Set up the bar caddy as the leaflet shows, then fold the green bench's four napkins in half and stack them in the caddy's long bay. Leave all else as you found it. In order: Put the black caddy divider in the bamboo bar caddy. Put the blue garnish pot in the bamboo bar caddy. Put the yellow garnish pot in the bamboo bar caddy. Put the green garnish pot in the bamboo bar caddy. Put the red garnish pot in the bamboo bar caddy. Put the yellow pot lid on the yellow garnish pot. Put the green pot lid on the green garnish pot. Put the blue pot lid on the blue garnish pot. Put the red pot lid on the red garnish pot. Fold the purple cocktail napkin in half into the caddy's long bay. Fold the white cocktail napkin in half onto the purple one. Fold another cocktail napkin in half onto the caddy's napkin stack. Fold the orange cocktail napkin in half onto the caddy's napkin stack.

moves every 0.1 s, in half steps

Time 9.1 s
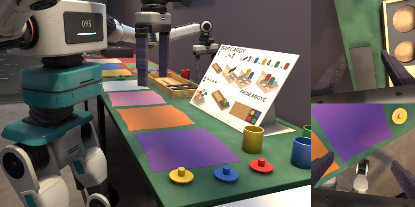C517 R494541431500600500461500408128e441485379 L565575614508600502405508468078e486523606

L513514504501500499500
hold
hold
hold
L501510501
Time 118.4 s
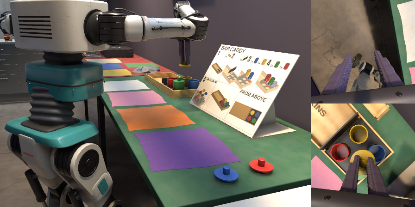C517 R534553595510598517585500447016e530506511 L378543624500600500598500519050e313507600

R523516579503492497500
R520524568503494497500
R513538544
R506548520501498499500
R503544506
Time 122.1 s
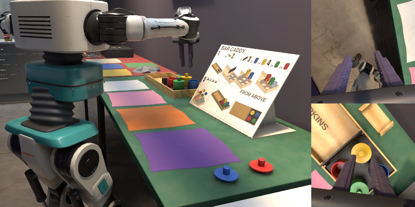C517 R537558606511598518586500450032e526506518 L378543624500600500598500519050e313507600

R497482421500522500500
R497496410500526500500
R495502405500528500500
R494502404500530500500
R494502404500530500500
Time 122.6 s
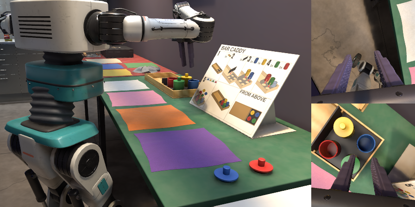C517 R535554580517597516570500429035e536507498 L378543624500600500598500519050e313507600

R494504404500528500500
R494504404500528500500
R495504402500528500504
R494502404500528500500
R495502405499528501500
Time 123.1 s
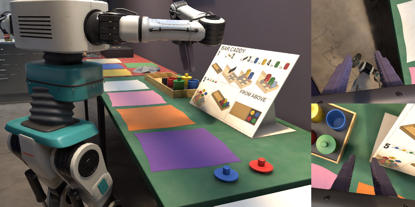C517 R534555554522597513549500413039e539508476 L378543624500600500598500519050e313507600

R494504415499526501500
R495504428500522500500
R497502446499516499500
R497500463497512500500
R498500482499506501500
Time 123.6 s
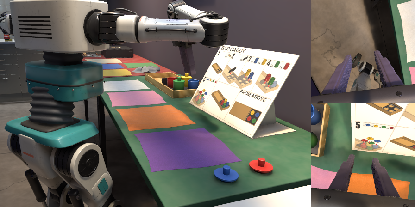C517 R533555537525596509533500406039e538508461 L378543624500600500598500519050e313507600

hold
hold
hold
B500500495
B500500483
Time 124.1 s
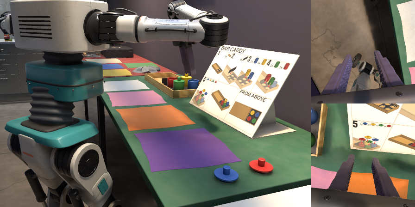C517 R533555536524597508532500405039e538508460 L378543624500600500598500519050e314507601

B500500466
R503502497 L503500500 B500500450
B500500440
R500500497 L503500500 B500500437
B500500441
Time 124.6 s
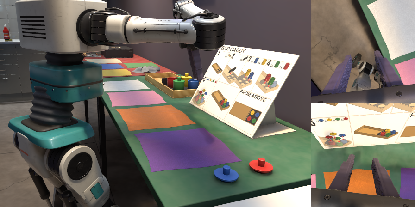C517 R538555510525597503513500401039e529508435 L403543626500600500600500500050e335507616

B500500449
B500500463
R500500503 B500500481
L497500500
R499500504 L496500501
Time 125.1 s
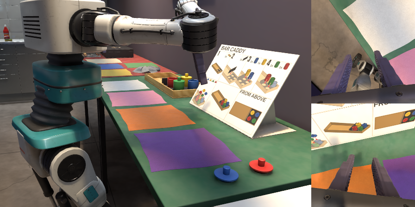C517 R539555494526597501502500400039e521508421 L418543626500600500599500488050e350507623

R499500501
hold
hold
hold
R503504477500506500500
